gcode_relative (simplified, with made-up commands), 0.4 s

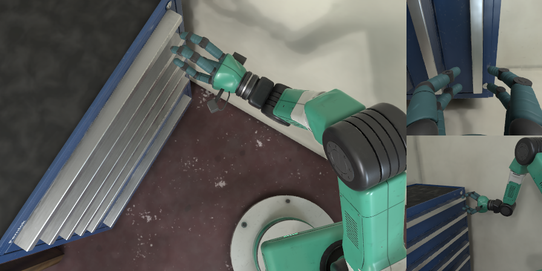R 627 260 179, 69 72 0, 0 0 100, 50, tips 18 -33 147, 18 33 147, -18 33 147, -18 -33 147. Camera 298 293 964, 17 -4 -99, -24 -97 0

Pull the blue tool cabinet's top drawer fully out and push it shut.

G91 G1 X22.3 Y22.1 Z6.8 A0.0 B-0.5 C-1.5 S39.2
M100 (thumb) 0.0 5.2 -0.3
M100 (index) 0.0 -4.8 -0.1
M100 (middle) 0.0 -4.8 -0.1
M100 (ring) 0.0 4.9 -0.1
